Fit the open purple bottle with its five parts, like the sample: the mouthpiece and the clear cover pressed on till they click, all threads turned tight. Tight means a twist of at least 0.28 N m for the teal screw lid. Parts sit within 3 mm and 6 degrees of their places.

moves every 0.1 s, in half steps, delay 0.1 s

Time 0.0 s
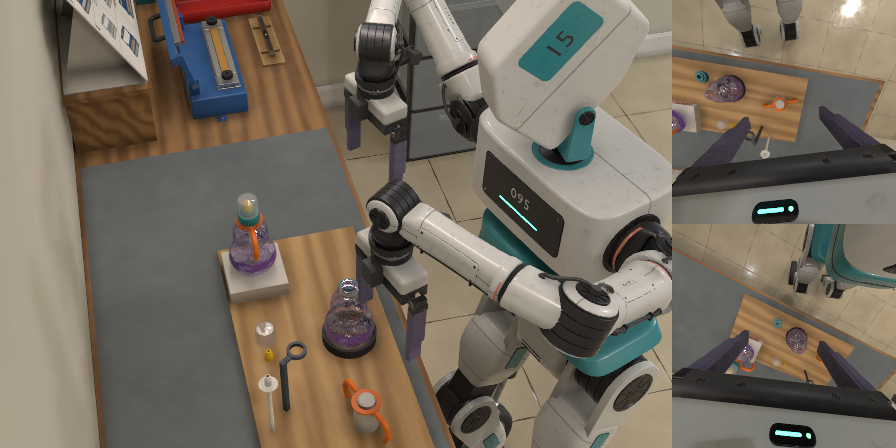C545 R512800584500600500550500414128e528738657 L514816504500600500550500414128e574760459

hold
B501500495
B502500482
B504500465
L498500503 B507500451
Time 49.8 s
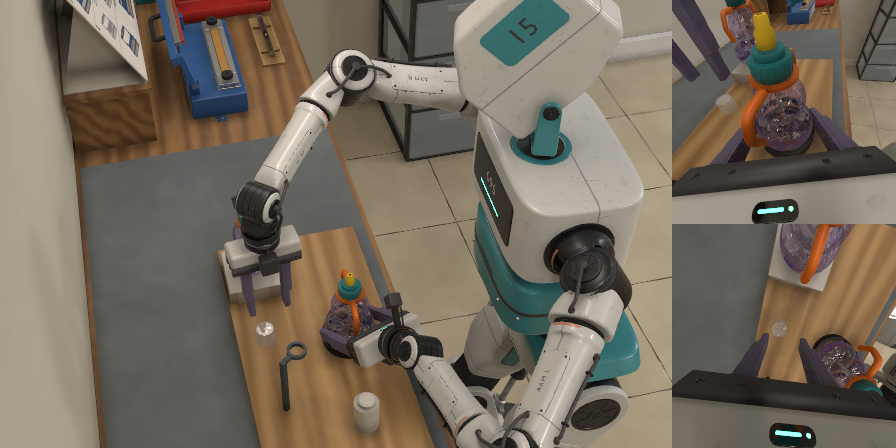C545 R461862554501600500594499534056e501772615 L498875557454553571584500555093e558821442

R489550498
R496532500
R498516499
R500506500
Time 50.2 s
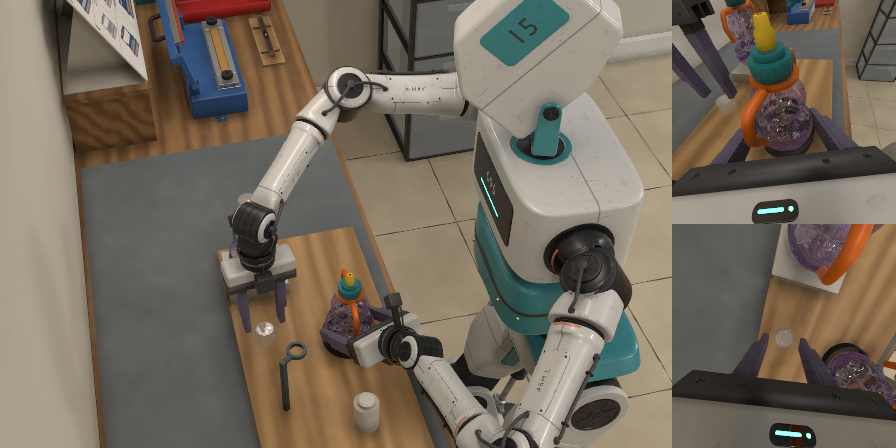C545 R459872554500600500594500534056e499780612 L498875557454553571584500555093e558821442

hold
hold
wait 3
R500508500
R501516498
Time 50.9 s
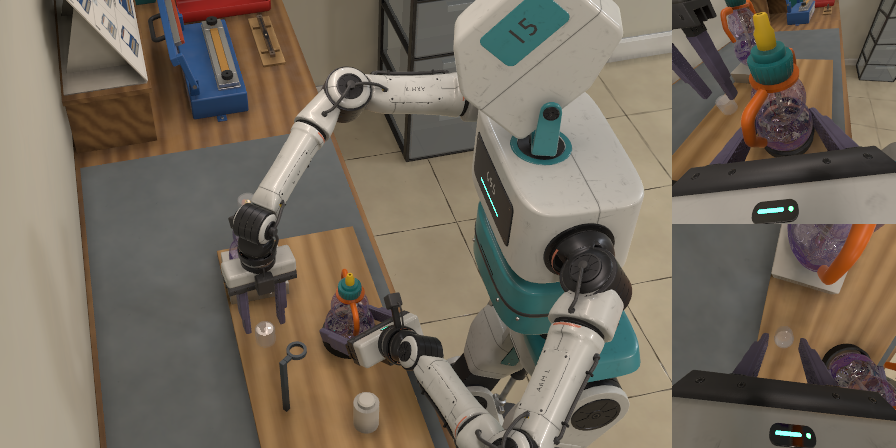C545 R459873554500600500594500534056e499780612 L498875557454553571584500555093e558821442

R501524498
R500526500
R500518500
R500510500502500501460
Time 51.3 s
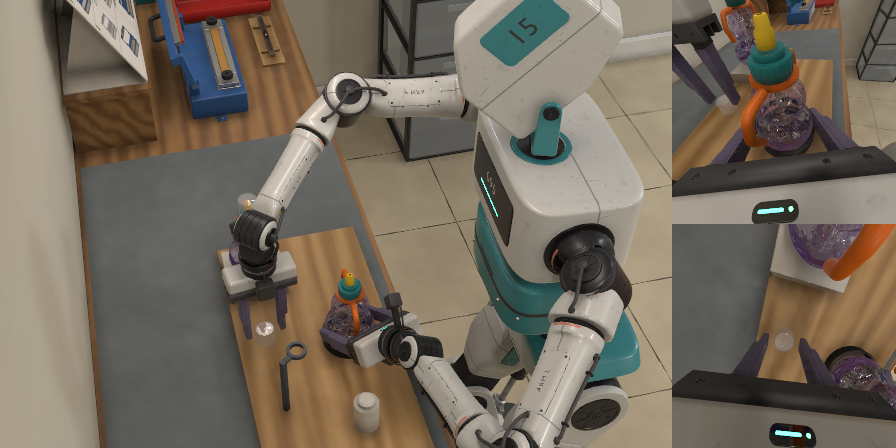C545 R459877554500600500594500534056e499783612 L498875557454553571584500555093e558821442

R500506500502500501460
R500504500500500500460
R500502500500500500460
R500500500500500500490
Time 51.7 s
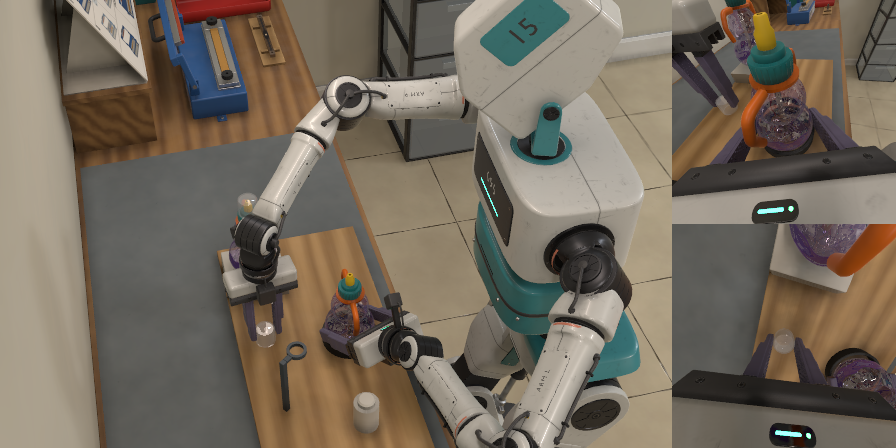C545 R459879554500600501594500534038e499784611 L498875557454553571584500555093e558821442

R500500500500500500490
R500500500500500500490
R500494500
R500484500500498500500
R504468500500496500500
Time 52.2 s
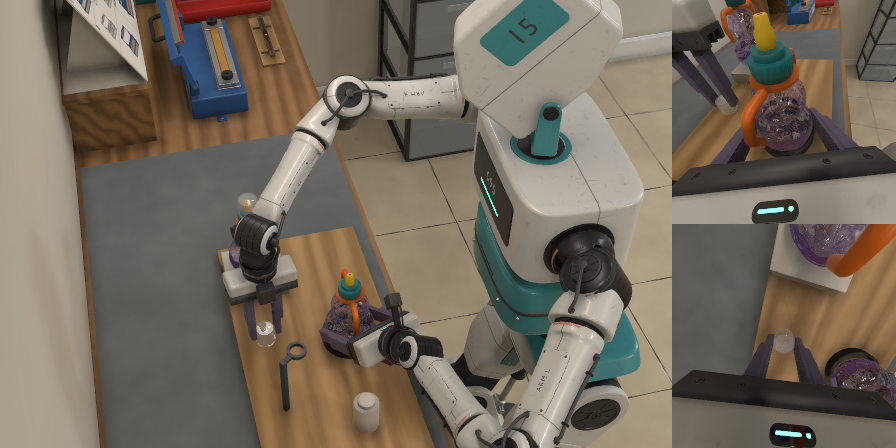C545 R459878554500600501594500534038e499784611 L498875557454553571584500555093e558821442

R509454501500492500500
R519438500502484501500
R529424499504478500500
R540410500506470502500e516434512
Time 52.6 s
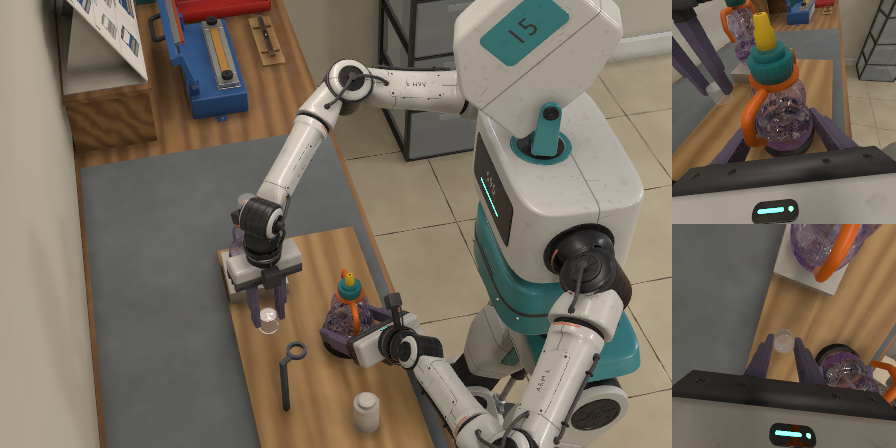C545 R462866554499600501590501543038e500777614 L498875557454553571584500555093e558821442

R552404500506460502500e522426514
R565400498507454504500e526428519
R575402498507452504500
R584410499507452504500
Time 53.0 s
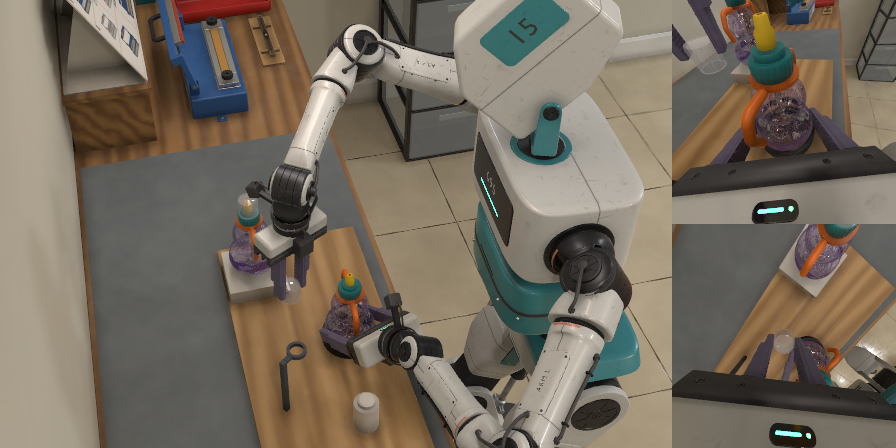C545 R474845553494600505573501569038e504761618 L498875557454553571584500555093e558821442

R592420497507456504500
R593444495505464503500
R586470495503472502500
R560502498503482499500
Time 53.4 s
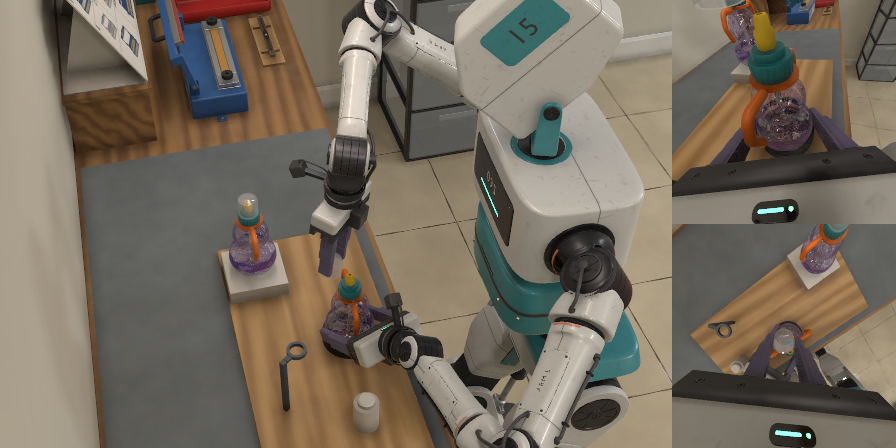C545 R494830553488599506548501588038e511749622 L498875557454553571584500555093e558821442

R534526498501490498500
R515536498
R504530500
R500518500
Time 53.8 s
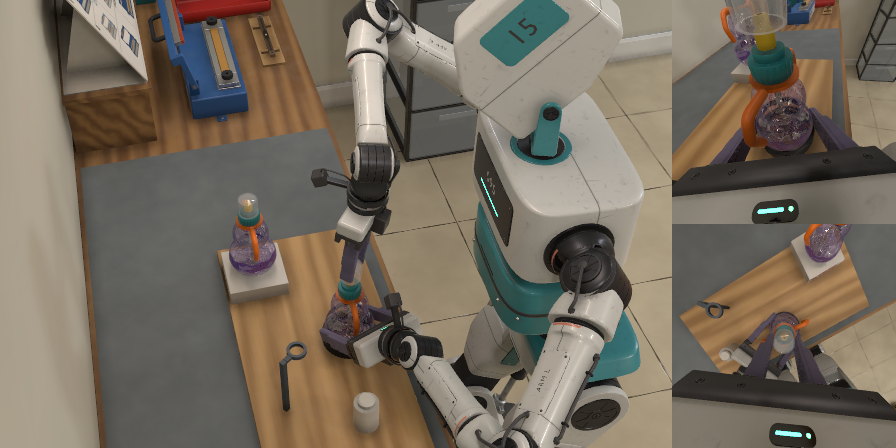C545 R501835553488599506542500591038e512748621 L498875557454553571584500555093e558821442

R498508499
R500504500
hold
R500500500
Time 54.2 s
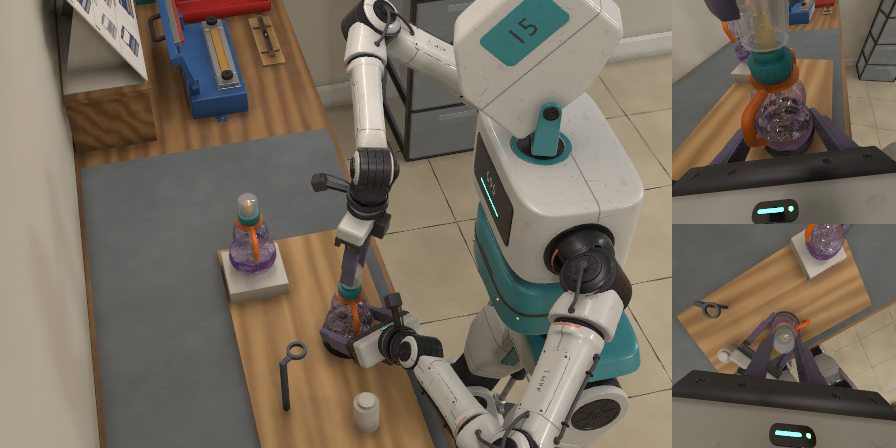C545 R501837553488599506542500591038e511749621 L498875557454553571584500555093e558821442

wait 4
R500502500
R500506500
R500508500501506503500
R498506499499512502500
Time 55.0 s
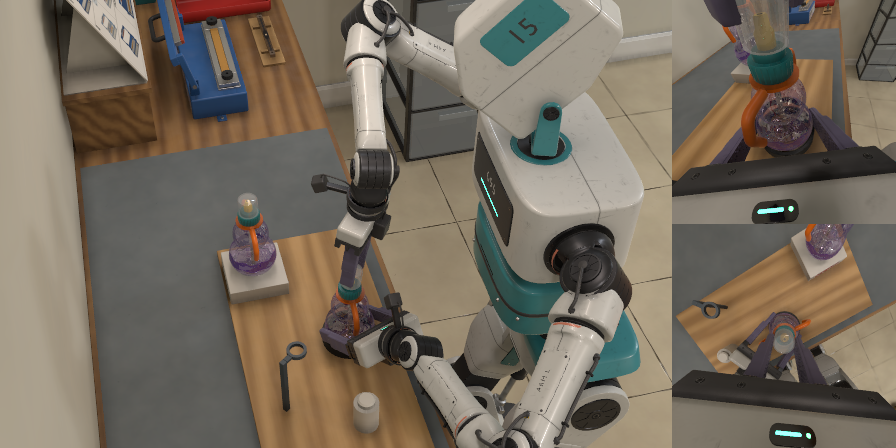C545 R501838553487599506543500590038e511749621 L498875557454553571584500555093e558821442

R498504499497522501500
R497502501496532502500
R497502501495536504500
R499502502494536501500
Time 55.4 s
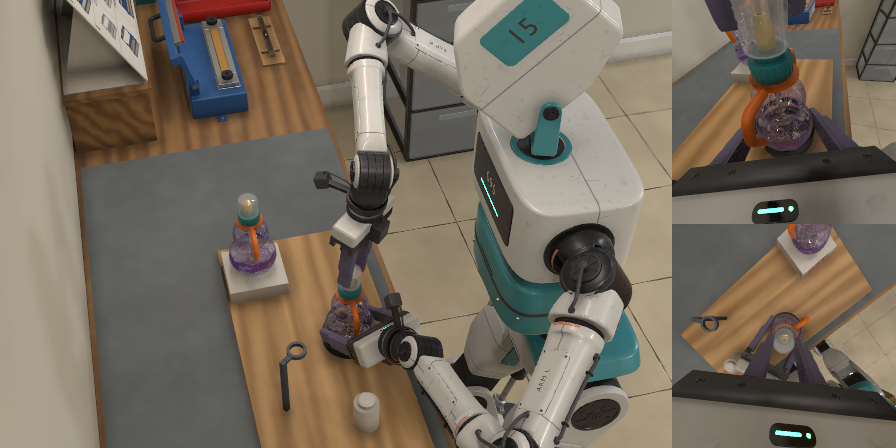C545 R501838553487599506560503580038e512748620 L498875557454553571584499555093e558821442

R498504503493534496500
R496504502491534492500
R496502502492532490500
R499502502492528490500
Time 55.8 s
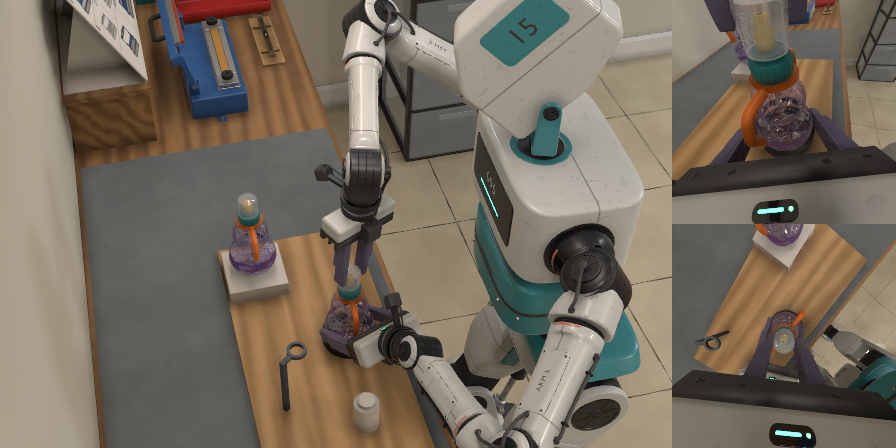C545 R500839553493600504579503561038e512748622 L498875557454553571584499555093e558821442

R499506502494520491500
R500508500495512492500
R500510500
R500512500
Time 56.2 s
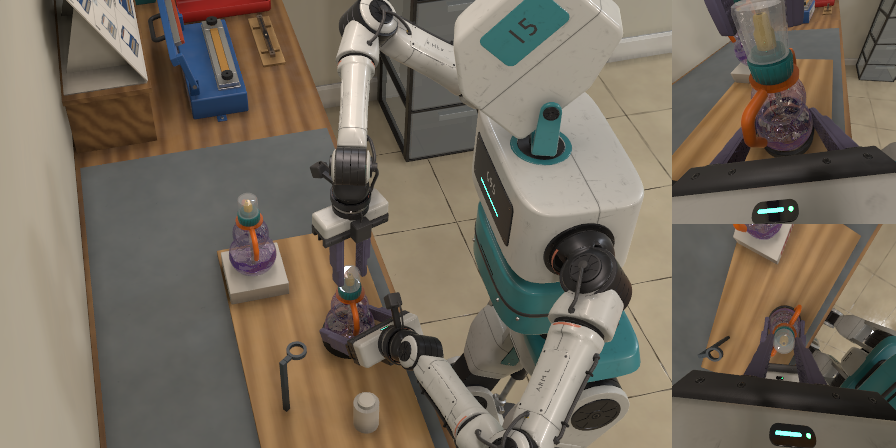C545 R500840553499600500587500550038e510750624 L498875557454553571584499555093e558821442

R500516500500500500500e499500494
R500518500e499502494
R502520501e498506496 L500498500499500502490
R500518500e497506498 L500498500499500502490
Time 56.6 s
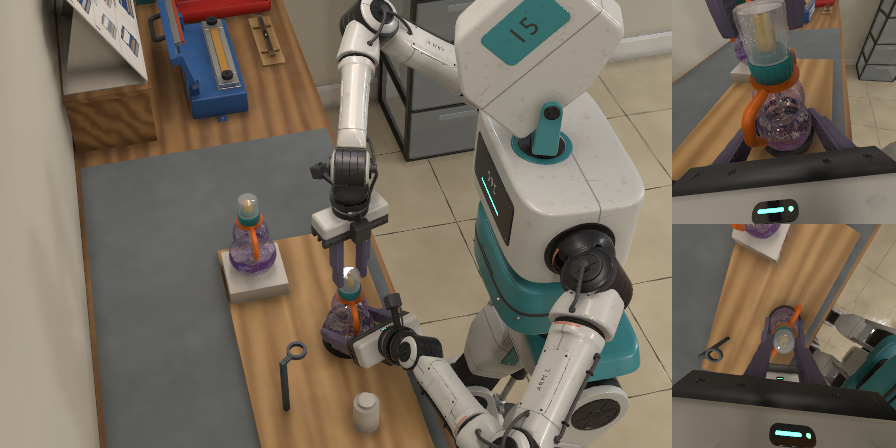C545 R500840553499600500587500550038e510750624 L498876557454553571584500555089e558821442

R500512500e498502499 L500496500500500500490
R500504500 L500496500500500500490
R500498500
R500492500
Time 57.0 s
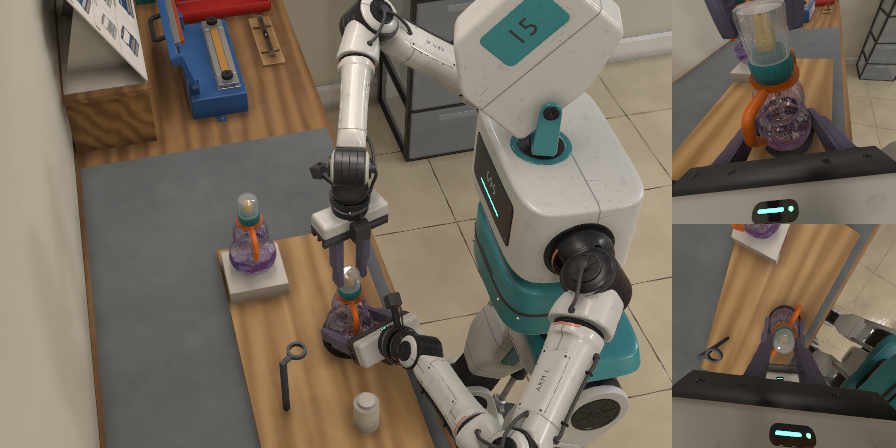C545 R500840554500600500587500550038e510750624 L498876557454553571584500555089e558821442

hold
L501502498
hold
hold
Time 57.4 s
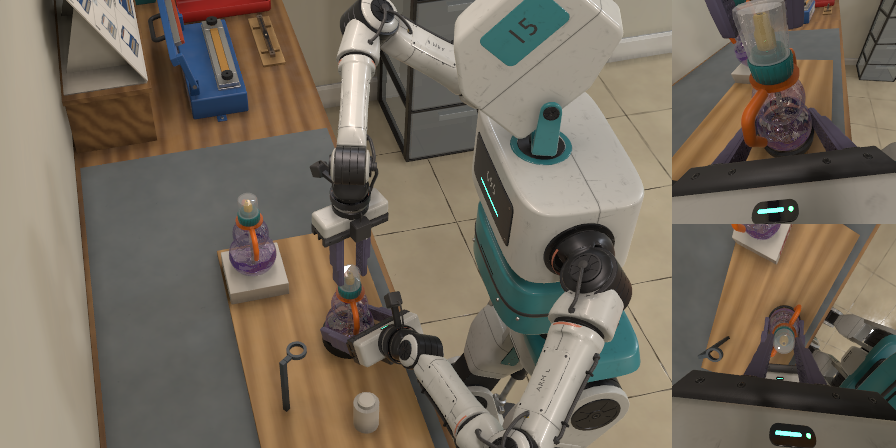C545 R500840554500600500587500550038e511750624 L498875557454553571584500555090e558821442

R501500498500500500518 L500504500500500500529
R500502500 L500506500
hold
R500500500
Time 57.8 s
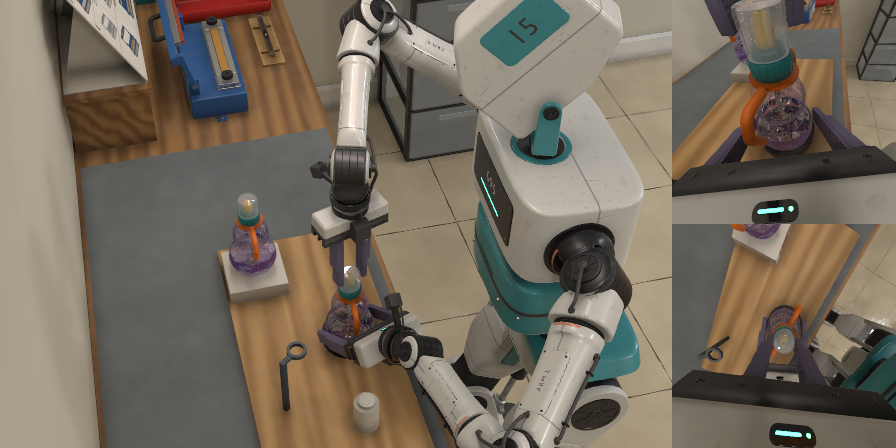C545 R500840554500600500587500550038e510750624 L498876557454553571584500555115e558821442

R500494500 L500500500
R500486500
R500472500 L503496495
R500460500 L507492488e515500491
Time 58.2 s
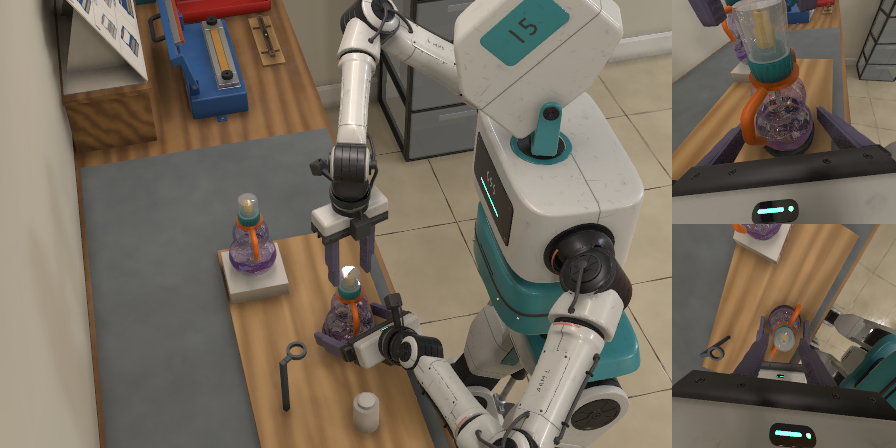C545 R500838553500600500587500550056e511749625 L498876557454553571584500555120e558821442

R499448509 L513484480e528496482
R495440518 L521476471e537486476
R494446532 L525464461
R491458540 L527452458
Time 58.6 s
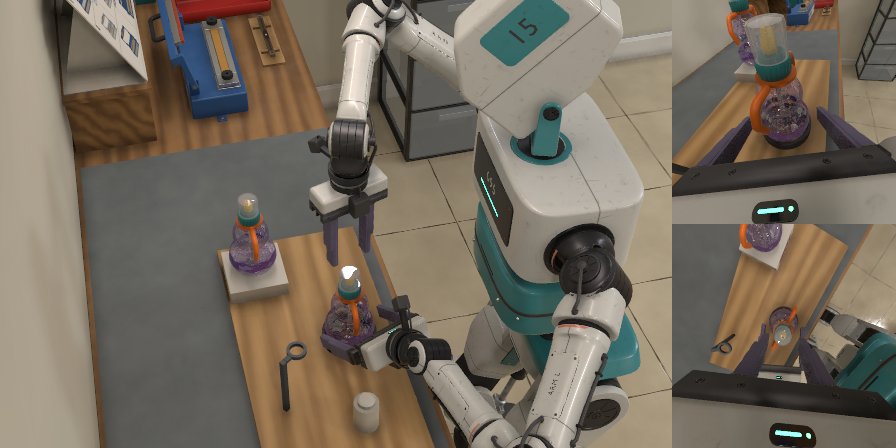C545 R499826556499600500587501550056e514746628 L502871551454553571584500555120e564820438

R493472533 L522444465
R495484523 L519444474
R497492512 L513456482
L507472488
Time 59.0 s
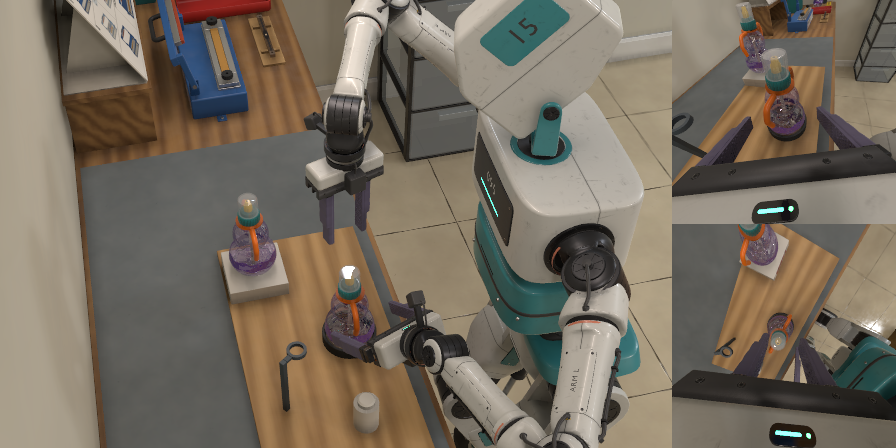C545 R498820563500600500587500550056e516744635 L506859544453553571584500555120e572809432

L503486495
L501494498
hold
hold
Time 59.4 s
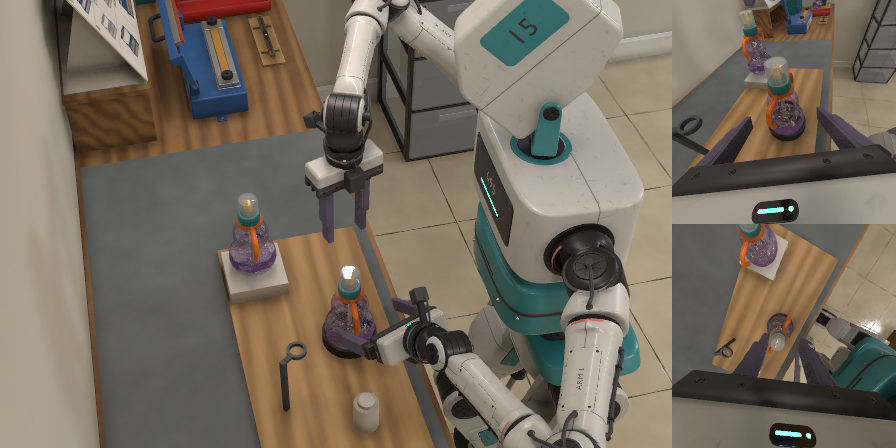C545 R498820563500600500587500550056e516744635 L507856543454553571584500555120e575806431

hold
hold
hold
hold
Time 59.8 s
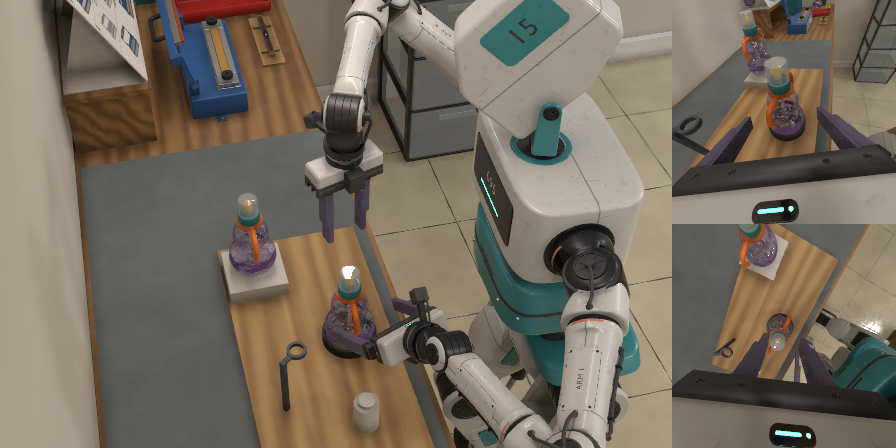C545 R498820563500600500587500550056e516744635 L507856543454553571584500555120e575806431

hold
hold
hold
hold
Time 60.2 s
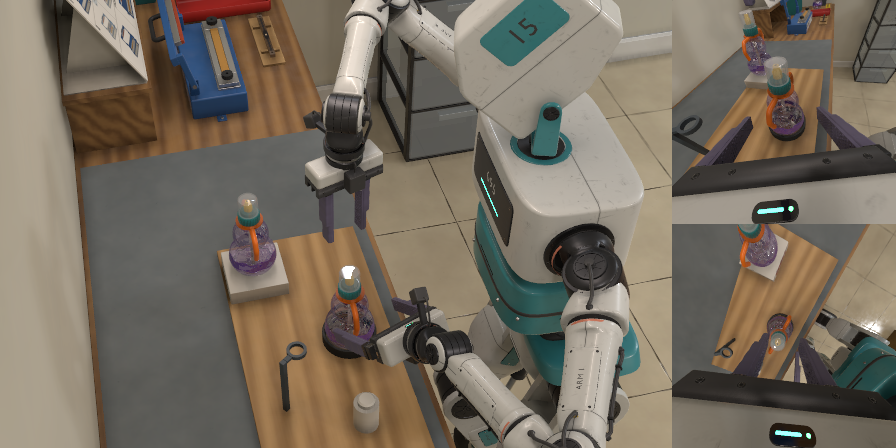C545 R498820563500600500587500550056e516744635 L507856543454553571584500555120e575806431

done
